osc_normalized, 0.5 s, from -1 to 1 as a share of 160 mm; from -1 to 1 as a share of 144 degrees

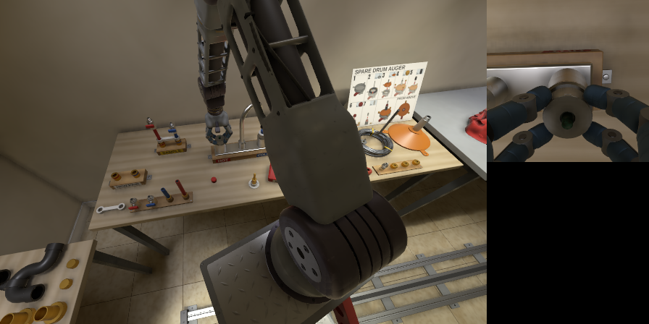R 755 -15 123, 0 0 -100, 31 95 0, 26, tips 18 -21 146, 18 22 146, -18 20 147, -18 -21 146. Base. Head -28 54. Camera 199 156 721, 53 -27 -81, -46 -89 0

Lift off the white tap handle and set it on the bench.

[-0.016, 0.002, 0.201, 0.000, 0.000, -0.004, 0.87, 0.000, 0.059, -0.024, 0.000, -0.084, -0.033, 0.000, -0.088, -0.038, 0.000, 0.086, -0.033, 0.000, 0.000, 0.000, 0.000, 0.000]
